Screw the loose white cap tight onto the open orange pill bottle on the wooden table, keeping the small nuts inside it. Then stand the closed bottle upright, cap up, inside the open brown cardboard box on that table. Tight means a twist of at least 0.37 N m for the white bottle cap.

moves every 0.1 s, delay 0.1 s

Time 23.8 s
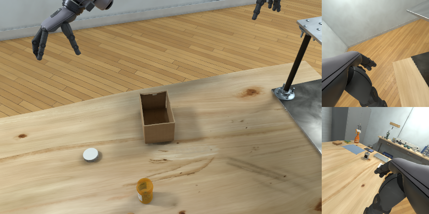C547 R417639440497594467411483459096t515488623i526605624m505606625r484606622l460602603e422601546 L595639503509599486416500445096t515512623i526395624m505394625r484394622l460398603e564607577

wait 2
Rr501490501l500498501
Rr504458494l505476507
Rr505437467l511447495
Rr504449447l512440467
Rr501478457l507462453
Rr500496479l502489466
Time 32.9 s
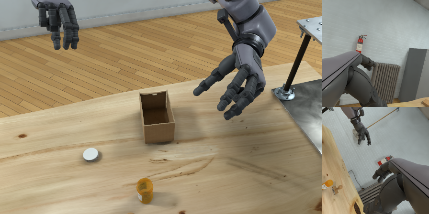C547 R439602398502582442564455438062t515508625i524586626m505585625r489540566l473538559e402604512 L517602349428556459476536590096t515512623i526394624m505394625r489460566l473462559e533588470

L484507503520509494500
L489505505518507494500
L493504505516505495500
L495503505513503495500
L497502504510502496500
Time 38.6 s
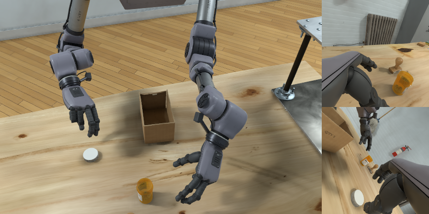C547 R439681396501587451564462434058t515511625i524585625m505583625r489540566l473537559e403681505 L507685353429570494491500600089t515505624i525402626m505401625r489460566l473462559e531654461

R502515482523500501500 L472516496498499515500t500490500i499510500m500511500
R502519482523500501500 L470516496499500514500i500504500m500505500
R501522483522500501500 L471514495499500511500t500494500i500503500m500505500
R502523487517500501500 L475511496499500507500t500497500m500501500
R501522492511500501500 L480508498499500504500t500487499i500506499m500507499r500500498l500500499
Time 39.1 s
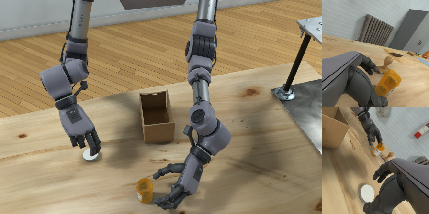C547 R439691388500599490565492424060t515509625i524584625m505584625r489540567l473537560e413680482 L492692351414551492491500600064t515492624i524413626m505414625r489460566l473462559e531651459

R501518497 L486506500500500502500t500499500i500501500m500502500r500500499l500500501
R500511499502500500500 L492504500t500495500i500502500m500504500l500501500
R500505499 Lt500505500i500499500m500498500r500500501l500500501
L499500499
Lm500498500
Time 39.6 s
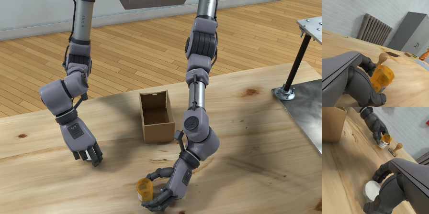C547 R440698386500600501565501424060t515509625i524584625m505584625r489540567l473537560e417680477 L486694350412547492491500600053t515486624i524417625m505418625r489460566l473463560e530645455

hold
R500500501
hold
Rt500503500i500497500m500496500 Lt500497500i500503500m500503500
R500499500499500500500i500498500m500498500r500500499 L500500501t500494500r500500499l500500499
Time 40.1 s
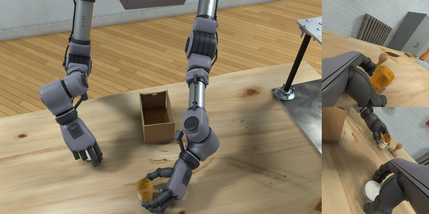C547 R440698386500600500565500424060t515509625i524584625m505584625r489540567l473537560e417680478 L486694350412547492491500600058t515489624i524416625m505416625r489460566l473462560e530645455

Rt501514499i499493500m500493499r500500498l500500498 L500500501500500501500t500498500i500501500m500501500r500501500
R500500501t500501500i500498500m500498500r500500499l500500499 Lt500497500i500503500m500503500r500500501
Rt500502500i500496500m500495500 Lt500496500i500505500m500505500r500500501
Rt499499500i500499500m500499500r500500501l500500501
Rt500514498i499493499m500494499r500500499l500500499 Lt500496500i500505500m500505500
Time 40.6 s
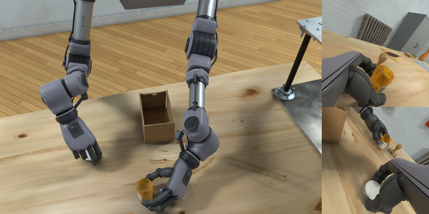C547 R440698387500600499565500424049t515515625i523579626m505579625r489540565l473537559e417680478 L486694350412547492491500600048t515484624i523421625m505421625r489460567l473462559e530646455

Rt500501500i500498500m500499500r500500501l500500501 Lt500494500r500500499
Rt500502500i500498500m500499500 Lt501480496i499510499m500509498r500500497l500500498
Rt501511498i499493499m500494499r500500499l500500499 Lt499500500i500502500m500501500r500500499l500500501
Rt502520496i499490499m500491498r500500497l500500497 Lt500497500i500503500m500503500l500500501
Rt501516497i499492499m500493498 Lt501492499i500505499m500506499r500499498l500499498
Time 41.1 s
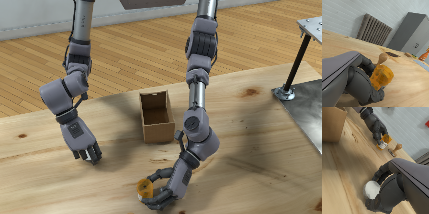C547 R440698387500600500565500424043t515518624i523576625m505576625r489540566l473537559e417680478 L486694350412547492491500600037t515478624i523426625m505426625r489460565l473462558e530646455

Rt502526493i499487497m500488496r500500497l500500498 Lt502478495i499510498m500511497r500500497l500500497
Rt504539486i498479495m500481494r500500497l500500498 Lt504465488i499517496m500517494r500500497
R500497500t504540485m500481494l500500498 L500501500t504460483i498520494m500519492r500500497l500500498
R501491499500499501500t505542484i498477494m500479493r500500497l500500498 L500503500t505459483i498523494m500522492r500500497l500500498
R503481497500496501500l500501498 L501504500l500500498
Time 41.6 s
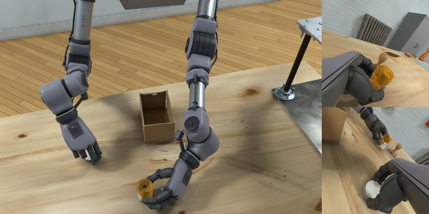C547 R440698387500600500565500424039t514521624i523575625m505575625r489540561l473537555e417680478 L486694350412547492491500600034t515476624i523427625m505427625r489460562l473462556e530645455

R506469495500493501500r500501497l500501498 Li498523493r500499497l500499498
R510460492501490501500 Lt504459482i498522493l500499498
R517458488501486501500t506542483r500501498l500501498
R524463482501483501500 Lm500520492r500499498l500499498
R532472476502481502500
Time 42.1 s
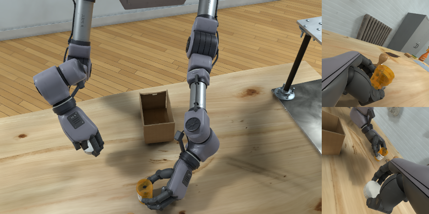C547 R444681383498600500576501435039t514521624i523575625m505575625r488541557l473539552e420675465 L486694350412546492491500600033t515477624i523428625m505429625r488459558l473461553e531644454

R538482472502479502500r500502499l500501499
R540492470501480502500
R541498470500481502500
R540500470500483502500
R539501470500484502500
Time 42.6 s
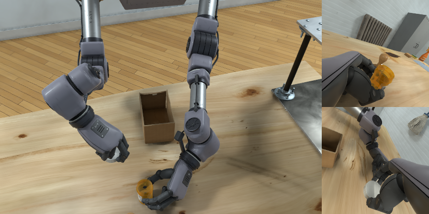C547 R464672368495600501594506467039t514521624i523575625m505575625r488543556l472540551e442659444 L486694350412546492491500600033t515477624i523428625m505428625r488458556l472460551e531644454

R537501471500486502500
R533502475500489501500
R527502480499492501500
R519502485499495500500
R512502490499498500500
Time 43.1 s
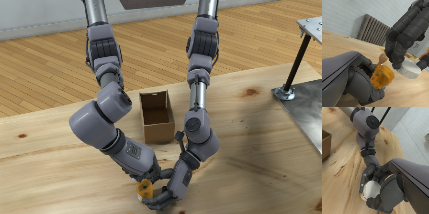C547 R482673353491600501599509491039t514521624i523575625m505575625r488543556l472540551e455633430 L486694350412546492491500600033t515477624i523428625m505428625r488458556l472460551e531644454

R506502494499499500500
Rt507542483
hold
hold
hold
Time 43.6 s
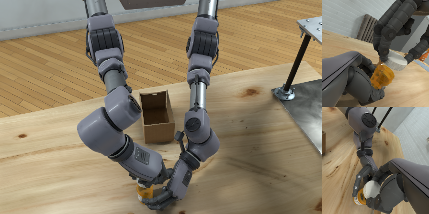C547 R486673350491600500599509494039t515521624i523575625m505574625r488543556l472540551e457625428 L486694350412546492491500600033t515477624i523428625m505428625r488458556l472460551e531644454

hold
hold
R500501502
hold
hold
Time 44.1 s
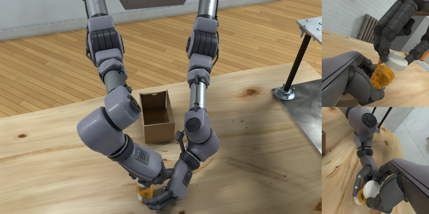C547 R486673350491600500599509493039t515521624i523575625m505574625r488543556l472540551e457626428 L486694350412546492491500600033t515477624i523428625m505428625r488458556l472460551e531644454

R500500500
hold
R500502499
R499506497501500500500
R498509497
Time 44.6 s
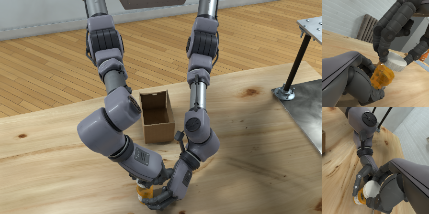C547 R486674350491600500599509494039t515521624i523575625m505574625r488543556l472540551e457625428 L486694350412546492491500600033t515477624i523428625m505428625r488458556l472460551e531644454

R499510499
R500511501
R500510501
R500507500
R500505500
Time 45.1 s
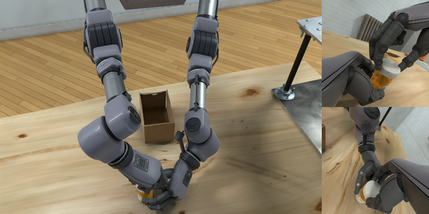C547 R485679349491600501599509494039t515521624i523575625m505574625r488543556l472540551e457619426 L486694350412546492491500600033t515477624i523428625m505428625r488458556l472460551e531644454

R499503501
R497503501
R496502500
R495503501
R496503501500500499500
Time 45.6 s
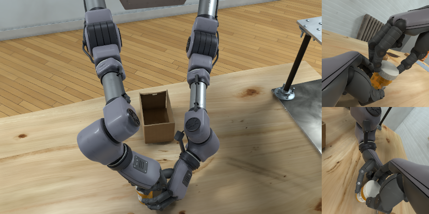C547 R484680349492600501599508494039t516521624i523575625m505575625r488543556l472540551e456618426 L486694350412546492491500600033t515477624i523428625m505428625r488458556l472460551e531644454

R497505501500500496500
R498506501500500495500
R499507501500500495500
R500506501500501496500
R499505500
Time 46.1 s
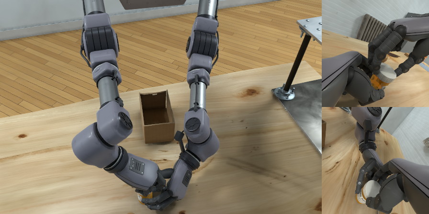C547 R484682349499600500600501494039t516521624i523575625m505575625r488543556l472540551e454622426 L486694350412546492491500600033t515477624i523428625m505428625r488458556l472460551e531644454

R499506501500500500500
hold
Rt504541484
hold
hold
R499506502500504501500
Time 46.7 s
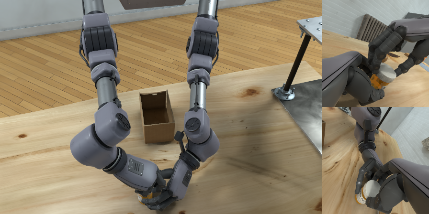C547 R484683349501600500600499493039t516521624i523575625m505574625r488543556l472540551e454622426 L486694350412546492491500600033t515477624i523428625m505428625r488458556l472460551e531644454

R499506503500512501500
R499506504500521501500
R499506504501531501500
R500507503501539501500
R500507504500544501500
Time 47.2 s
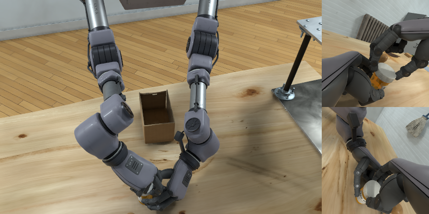C547 R484683349500600500591500458039t516521624i523575625m505574625r488543556l472540551e454643434 L486694350412546492491500600033t515477624i523428625m505428625r488458556l472460551e531644454

R500508504500545501500
R500508504501546500500
R500508504501547500500
R500507504501546501500
R500507504501541502500t504541484
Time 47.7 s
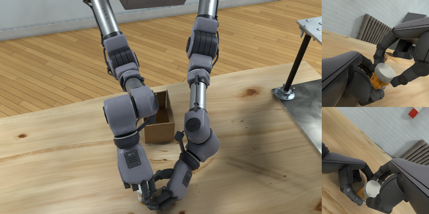C547 R485683350501600499521499402039t515521624i523575625m505574625r488543556l472540551e468657450 L486694350412546492491500600033t515477624i523428625m505428625r488458556l472460551e531644454

R500508503501536501500
R500508503501531501500
R500508504501526501500
R499508504502522501500
R499508504502518501500
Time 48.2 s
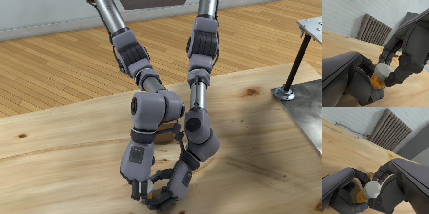C547 R485683349501600498472499404039t511521624i523575625m505575625r488543556l472540551e474654452 L486694350412546492491500600033t515477624i523428625m505428625r488458556l472460551e531644454

R498508504502515501500t510541483m500478492
R498508504502512500500
R498508504501509500500
R499509505501507500500t512542483
R499509505502505500500
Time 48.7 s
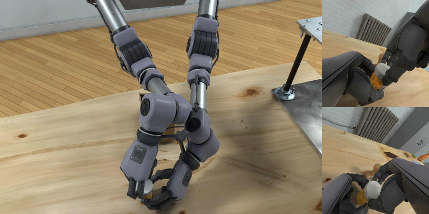C547 R485683349501600498453499412039t510521624i523574625m505575625r488543556l472540551e476651450 L485694350412546493492500600033t514476624i523428625m505428625r488458556l472460551e531644454

R498508505502505500500
R498509505t513542483
R499509505502504500500
R499509505502505500500
R499509505502505500500
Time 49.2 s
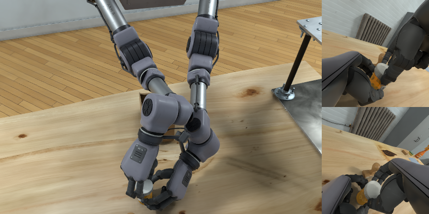C547 R485683349500600498448499415039t512521624i523574625m505574625r488543556l472540551e476650449 L485694350412546493492500600033t514476624i523428625m505428625r488458556l472460551e531644454

R499508505502504500500t513543483
R499509505502504500500
R500509505502505500500
hold
R500501502500499500500 L500501502500500500500
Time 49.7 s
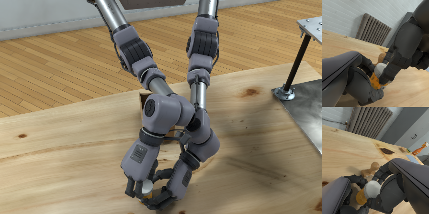C547 R485683349500600499444499417039t513520624i523574625m505574624r488543556l472540551e477649448 L485694350412546493492500600033t514476624i523428625m505427625r488458556l472460551e531644454

hold
hold
Lt508461483i498524492m500523491r500499500l500499499
hold
R500502501500501500500 Lt506470489i499519495m500518494
R500502501500495500500 Lt502489498i500506499m500506499l500501501
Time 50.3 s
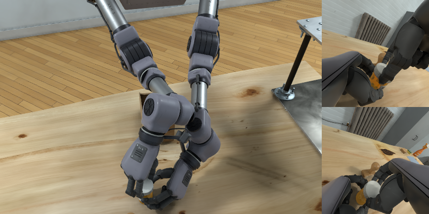C547 R485683350500600498446499416039t515520624i523574625m505574624r488543556l472540551e477649449 L486694350412547494493500600034t514475624i523427626m505426626r488457556l472460551e531643453

R500502501500489500500 Lt499500500i500499500m500499500r500501500
R500502501501492500500m500481493 Lt499500500
R500502501501498500500 Lt499500500
Rt502543482 Lt500501500i500499500m500500499
R501501501500500500500 L501500500t500503500i500497500m500498500
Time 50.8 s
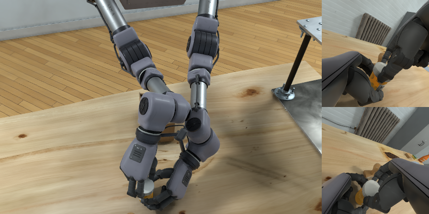C547 R485683350500600499455499410038t522520624i523575625m505572624r488543556l472540551e476651450 L485694350412546493492500600038t513477624i523425626m505424626r488458556l472461552e531643454

R500494501501499500500 L505499501t501508500i501494500m500494500r500501503l500501502
R500483501502498500500t500542483i498477494m500482494 L511496501500500499500t501511500i501492500m500491500r500501505l500501504
R499465501501497500500 L519490501500500497500t502511500i501491499m500490499r500502507l500501505
R498451503501494501500 L526482501500500494500i501495499m500494499r500501506l500501505
R493442508500487500500 L530476503501500491500i500498500m500499500r500501505
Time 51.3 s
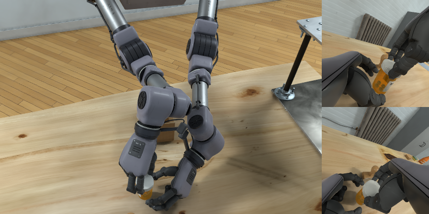C547 R485676350500600500458500409039t519521624i523575625m505573625r488543556l472540551e476649449 L490692351413548493492500600057t514488624i524416626m505415626r489459561l473462555e531648457

R487443515500480500500t501542483m500481493 L531471503501500488500t500501500i500501500m500502500l500500502
R480462521501476500500 L528469503501500486500i500502500l500500501
R478481524501474500500 L527467502501500485500m500502500l500500501
R479495523500477501500 L524467502502500485500
R482500520500481501500 L521468501502501486500
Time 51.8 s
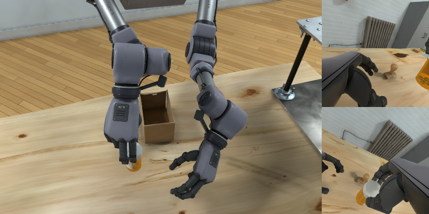C547 R477652359500600500493500400039t516521624i523575625m505574625r488543556l472540551e474650448 L507678352426567493492501600061t515491624i524416625m505415625r489460566l473462559e531653460

R487502515501487500500 L517472500501501487500
R491502509501492500500 L513478500501501490500
R495502504 L508485501500501493500
L505492501500500495500
L502496500
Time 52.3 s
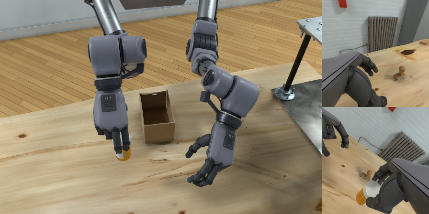C547 R471653366499600500515500401039t515521624i523575625m505574625r488543556l472540551e468656450 L516665353442581495492501600060t515491624i524416625m505416625r489460566l473462559e531648457

R500500500
hold
hold
B499500500
Rt504541483m500479492 B493502503
B481504507
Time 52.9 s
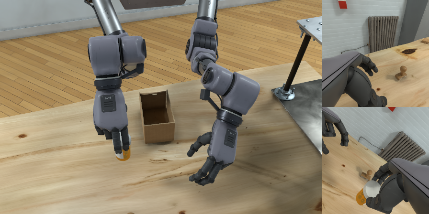C547 R471653366499600500515500401039t515521624i523575625m505574625r488543556l472540551e468656450 L517664353443582495492501600060t515491624i524416625m505416625r489460566l473462559e531648457

B467507513
B455510517
B446512520
B441513522
B440512523
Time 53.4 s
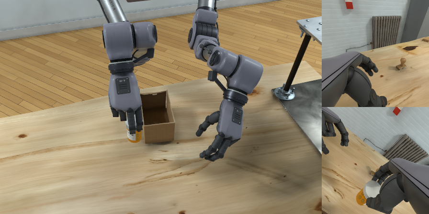C547 R480653384499600500520500402039t515521624i523575625m505574625r488543556l472540551e473656468 L526664373443582492487501599060t515491624i524416625m505416625r489460566l473462559e535648478

B443512522
B450510519
B459509515
B472506511
B485503506
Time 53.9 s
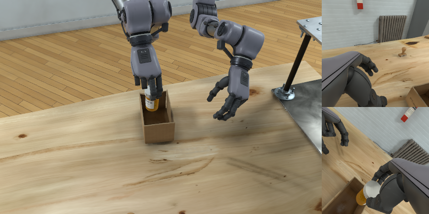C547 R491653416499600500528500404039t515521624i523575625m505574625r488543556l472540551e478656500 L538664409444582488479501598060t515491624i524416625m505416625r489460566l473462559e539648514

hold
hold
hold
hold
hold
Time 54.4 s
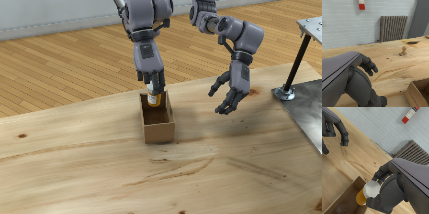C547 R492652417499600500528500404039t515521624i523575625m505574625r488543556l472540551e478656500 L539664410444582487479501598060t515491624i524416625m505416625r489460566l473462559e539648515

hold
hold
R501504501
R501510502
R501519502
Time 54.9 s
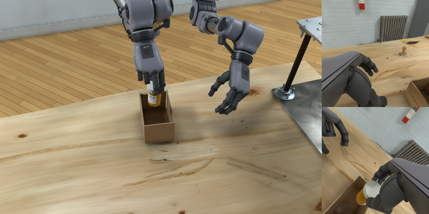C547 R492653418499600500528500404039t515521624i523575625m505574625r488543556l472540551e478656501 L539664410444582487479501598060t515491624i524416625m505416625r489460566l473462559e539648515

R501526501
R500532500
R500534500
R500535500
R500532500
